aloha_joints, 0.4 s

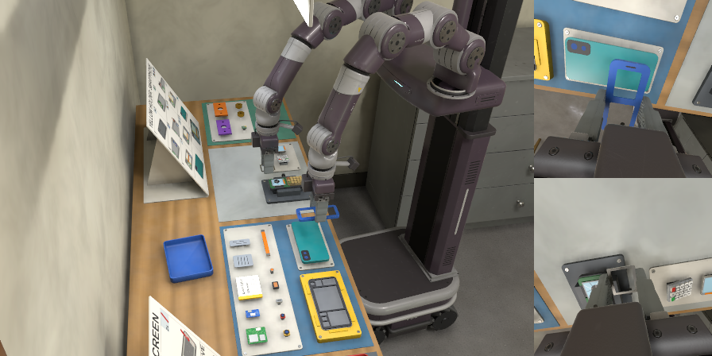R joints -26 78 5 54 0 43 33, 540 41 64, 0 0 -100, -13 -99 0, 36. L joints 17 52 22 79 0 27 -25, 486 318 98, 0 0 -100, -14 -99 0, 46. Torso joints 820. Base. Camera 954 1364 1070, -24 -76 -61, -96 29 1
[0.294, 0.909, 0.386, 1.375, -0.001, 0.468, -0.429, 0.49, -0.445, 1.357, 0.084, 0.940, 0.006, 0.758, 0.572, 0.38, 0.820, 0.000, 0.000, 0.000]

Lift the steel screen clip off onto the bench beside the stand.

[0.295, 0.909, 0.386, 1.375, -0.001, 0.467, -0.431, 0.38, -0.343, 1.445, 0.087, 0.876, -0.001, 0.732, 0.475, 0.01, 0.820, 0.000, 0.000, 0.000]
